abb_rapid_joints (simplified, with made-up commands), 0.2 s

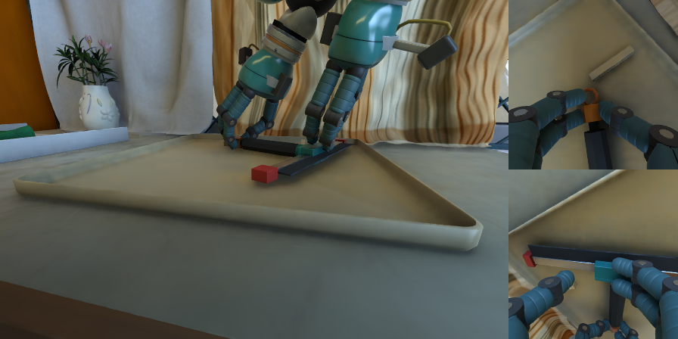R joints 110 67 -58 131 -106 91 125, 491 -107 46, 40 11 -91, -75 61 -25, 36, tips 0 -27 146, 12 26 147, -12 26 147. L joints 137 31 -94 85 -96 99 28, 571 27 24, 30 43 -85, 63 -76 -16, 10, tips 0 13 144, 12 -15 147, -12 -14 146. Torso joints 260. Base. Head 0 16. Camera 176 0 80, 96 0 -28, 0 -100 0
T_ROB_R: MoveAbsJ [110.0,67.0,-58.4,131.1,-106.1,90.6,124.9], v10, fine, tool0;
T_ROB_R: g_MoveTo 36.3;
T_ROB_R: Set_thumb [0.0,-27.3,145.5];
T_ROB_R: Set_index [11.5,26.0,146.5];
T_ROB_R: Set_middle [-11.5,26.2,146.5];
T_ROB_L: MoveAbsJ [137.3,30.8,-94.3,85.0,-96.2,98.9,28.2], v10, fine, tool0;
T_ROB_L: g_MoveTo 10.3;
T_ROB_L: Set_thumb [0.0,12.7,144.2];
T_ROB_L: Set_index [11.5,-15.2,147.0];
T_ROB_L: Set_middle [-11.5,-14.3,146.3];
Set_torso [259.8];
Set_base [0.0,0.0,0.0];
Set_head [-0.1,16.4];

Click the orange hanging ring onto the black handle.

T_ROB_R: MoveAbsJ [111.4,64.0,-61.7,133.3,-111.5,95.3,127.8], v80, fine, tool0;
T_ROB_R: g_MoveTo 44.5;
T_ROB_R: Set_thumb [0.0,-27.5,145.7];
T_ROB_R: Set_index [11.5,26.5,146.6];
T_ROB_R: Set_middle [-11.5,43.4,149.6];
T_ROB_L: MoveAbsJ [137.3,30.1,-94.4,84.6,-96.1,99.1,28.5], v20, fine, tool0;
T_ROB_L: g_MoveTo 0.0;
T_ROB_L: Set_thumb [0.0,-11.5,132.0];
T_ROB_L: Set_index [11.5,11.7,132.9];
T_ROB_L: Set_middle [-11.5,8.6,135.4];
